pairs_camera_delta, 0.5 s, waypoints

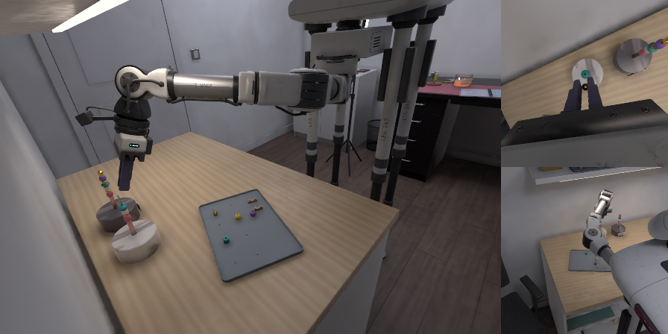R -289 37 555, -25 93 25, -54 -35 77, 12. Base. Camera 458, -9 -87 -48

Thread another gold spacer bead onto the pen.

position x=-21 y=+10 z=-7 grip=-12
